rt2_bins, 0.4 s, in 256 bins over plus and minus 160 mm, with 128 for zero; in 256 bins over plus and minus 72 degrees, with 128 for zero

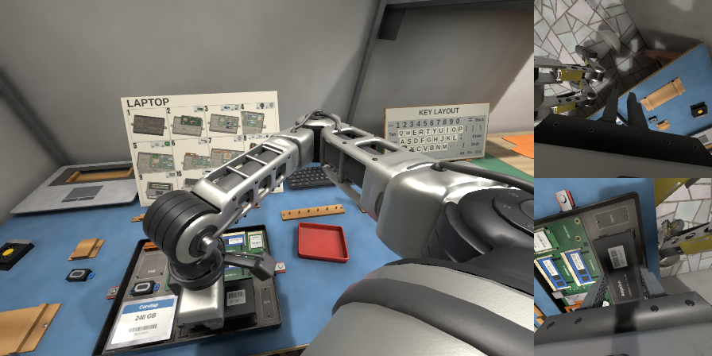R 262 -68 46, 0 0 -100, -86 51 0, 55. L 289 289 196, 0 0 -100, 99 16 0, 16. Base. Head -39 39. Camera 107 -54 423, 60 -49 -63, -63 -78 0

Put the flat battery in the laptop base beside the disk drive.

0 128 128 123 128 128 128 150 128 128 128 128 128 128 217 128 128 128 128 128
